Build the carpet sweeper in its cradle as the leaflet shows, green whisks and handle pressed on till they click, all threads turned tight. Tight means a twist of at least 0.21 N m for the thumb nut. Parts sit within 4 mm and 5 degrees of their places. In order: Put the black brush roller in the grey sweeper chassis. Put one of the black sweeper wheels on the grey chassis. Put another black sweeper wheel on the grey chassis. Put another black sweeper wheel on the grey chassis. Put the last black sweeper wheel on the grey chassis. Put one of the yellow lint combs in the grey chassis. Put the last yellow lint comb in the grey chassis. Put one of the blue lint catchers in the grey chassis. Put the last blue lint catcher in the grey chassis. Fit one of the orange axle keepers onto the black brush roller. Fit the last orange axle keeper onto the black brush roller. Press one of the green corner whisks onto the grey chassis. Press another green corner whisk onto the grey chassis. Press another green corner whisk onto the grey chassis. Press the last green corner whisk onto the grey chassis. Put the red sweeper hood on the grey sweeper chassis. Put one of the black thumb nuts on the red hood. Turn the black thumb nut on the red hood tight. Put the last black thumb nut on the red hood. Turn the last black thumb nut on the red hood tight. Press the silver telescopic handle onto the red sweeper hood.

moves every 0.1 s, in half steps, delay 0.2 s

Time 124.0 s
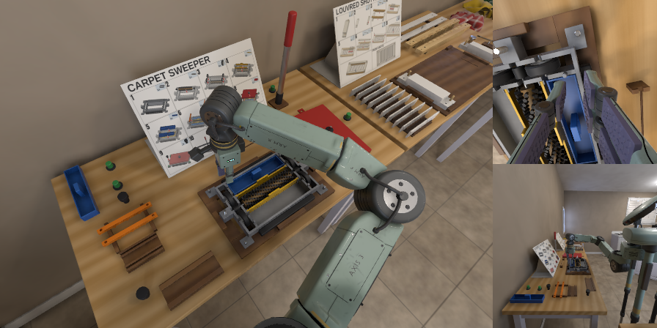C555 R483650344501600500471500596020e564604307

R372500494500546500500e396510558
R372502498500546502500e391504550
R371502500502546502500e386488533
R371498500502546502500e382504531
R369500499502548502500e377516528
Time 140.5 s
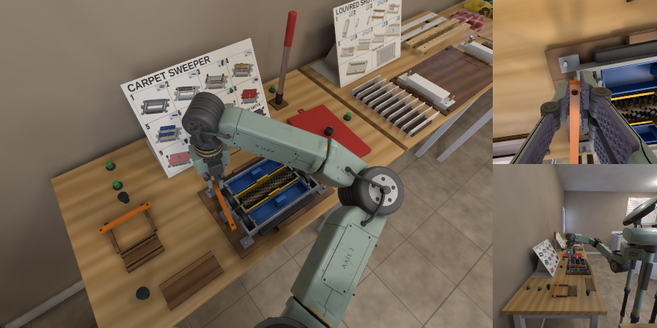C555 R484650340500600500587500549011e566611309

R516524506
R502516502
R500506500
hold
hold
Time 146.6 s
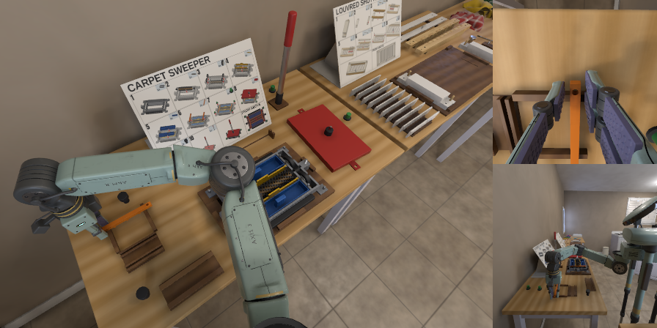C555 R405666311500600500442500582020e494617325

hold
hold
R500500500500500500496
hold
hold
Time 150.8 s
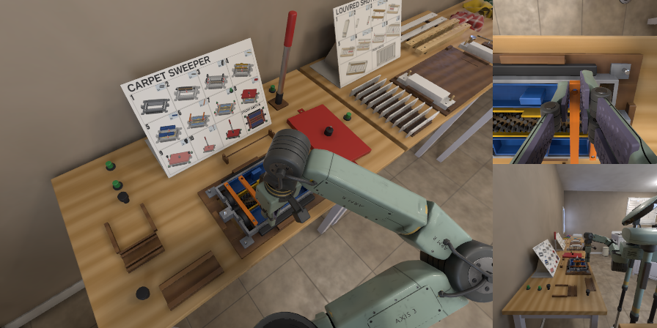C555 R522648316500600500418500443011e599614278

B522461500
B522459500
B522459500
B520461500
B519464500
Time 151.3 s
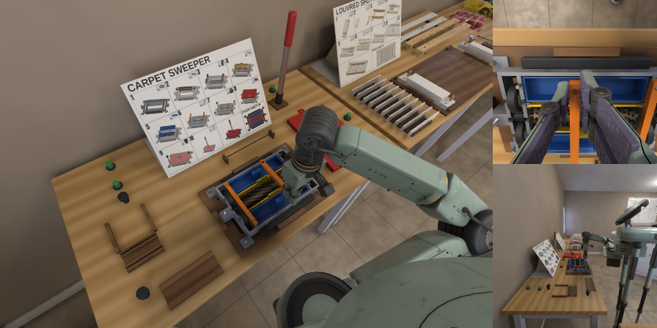C555 R538648332500600500418500443011e615614293

B516470499
B513477499
B508484500
B504492501
hold
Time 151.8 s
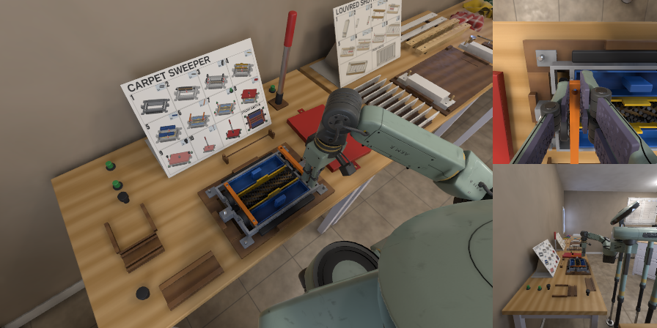C555 R550648343500600500418499443011e627614304

hold
hold
hold
hold
hold
R496514500
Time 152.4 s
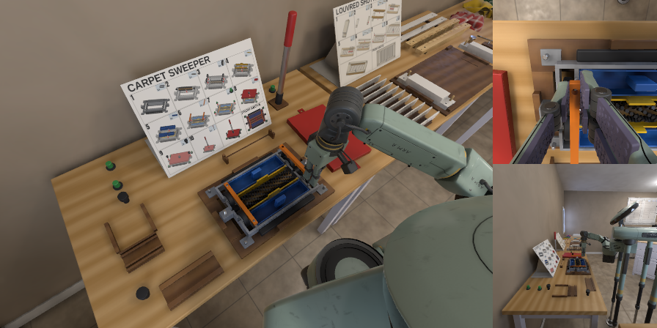C555 R550648343500600500418500443011e628614305

R494526499
R496530500
R498522500
R500514500
hold
hold
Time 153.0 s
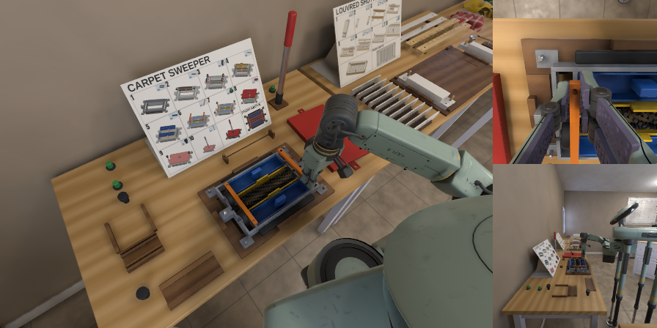C555 R550654343500600500418500443011e628617306

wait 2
R500500498500498498500
R500504498
R500508500
R500510500
R500510500
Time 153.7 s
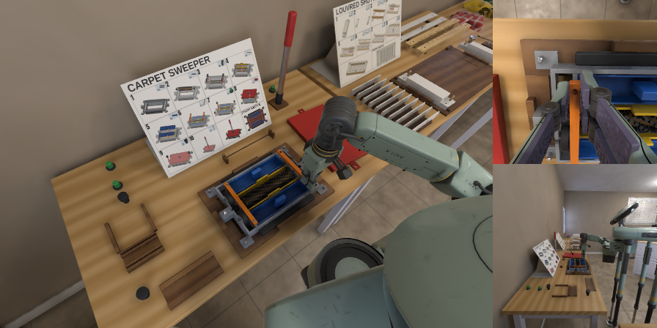C555 R550655343501600500419501442011e628617306

R500510500
R500512500
R500508500
R500504500
hold
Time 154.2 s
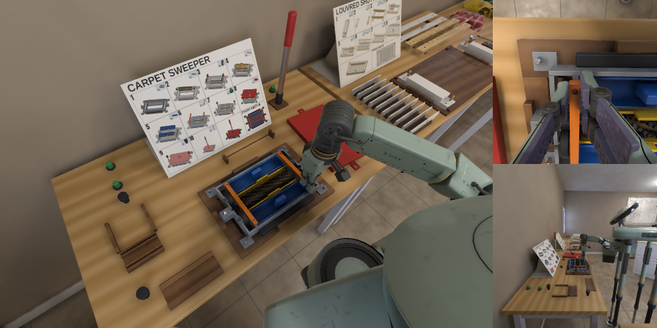C555 R550657343501600500419500442011e629619306

hold
R500500500500500500510
R500498500500500500509
hold
hold
hold
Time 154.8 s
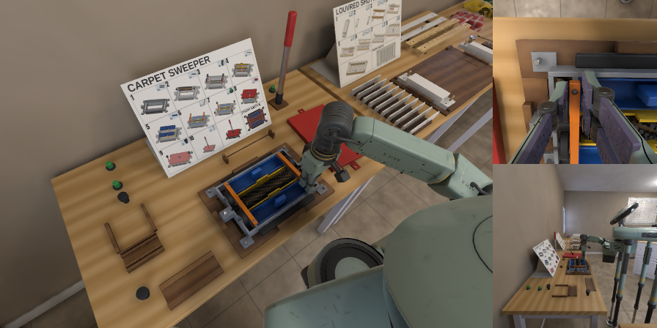C555 R550657343501600500419500442020e629619306

hold
R502476500
R512454505500502500500e497470486
R542450524500512500500e502450454
R572458547500524500504e510458443
R588476569500534500500e510484461
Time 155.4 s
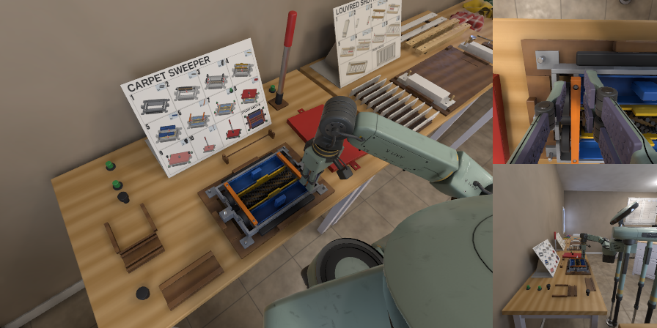C555 R551651344501600500418500443020e628613302

R588490587500538500506e503498488
R581500598500538500500e497502510
R572502607502538498500e487494529
R563502615502540498500
R557502616502540498504
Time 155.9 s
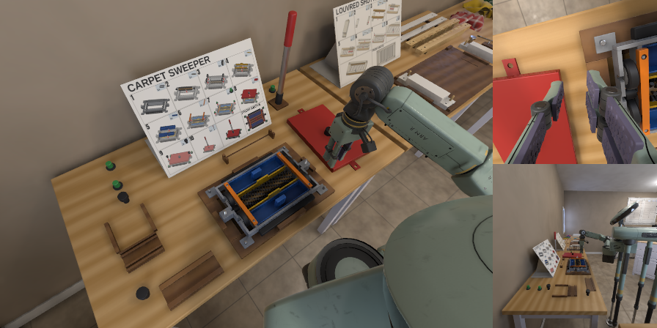C555 R572647364499600499405499470026e629611300

R555500616502540498500
R555500616502538498500
R555502620502540498500
R553504618502540498504
R551510615502538498500
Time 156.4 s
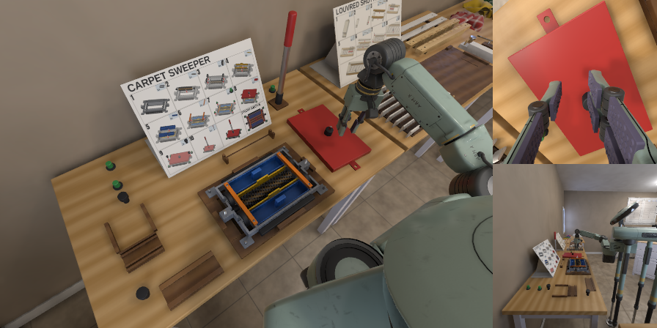C555 R587647394499600499400499504030e620610316

R551518614502538498500
R544534601502534498500
R533544576502528496500
R521546548502518496500
R510540525
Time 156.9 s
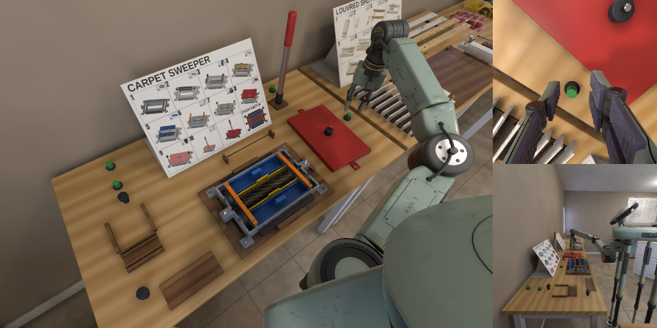C555 R600651421499600499407499536034e605613335

R501524510502502498500
hold
hold
hold
R500518498
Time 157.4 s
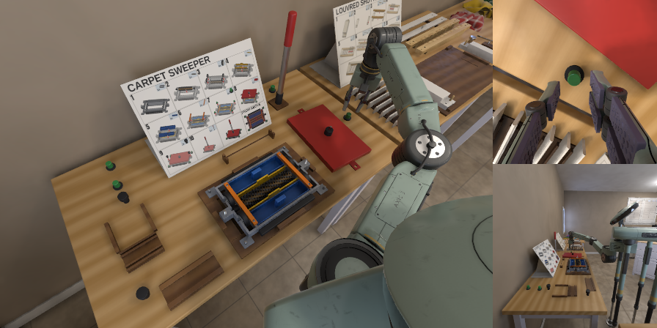C555 R602658426500600500409500541034e604616337

R500534498
R500544498
R500538500
R500528500
R500518500
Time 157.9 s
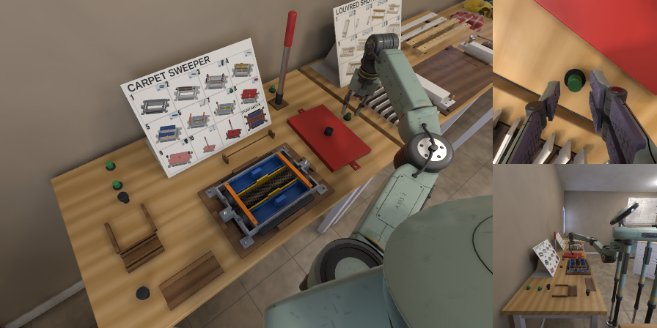C555 R602664425501600500409501541034e606619336

R500510500
hold
hold
R498500500500500502466
hold
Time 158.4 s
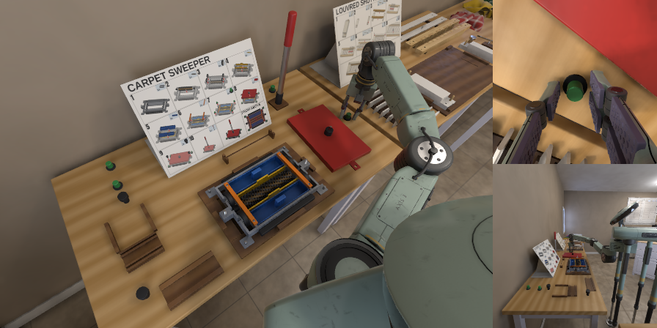C555 R602667425500600500409500541034e607620336

R500500500
hold
hold
hold
hold
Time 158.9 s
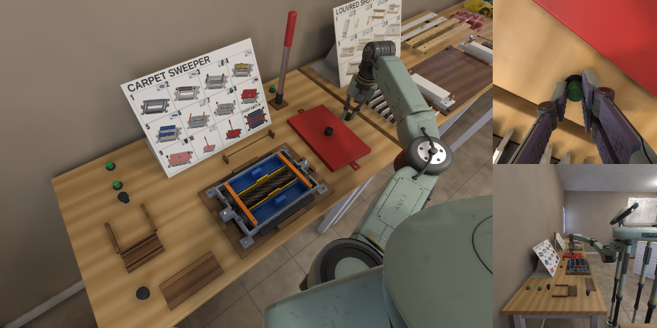C555 R602667425500600500409500541016e607621336

hold
hold
hold
hold
hold
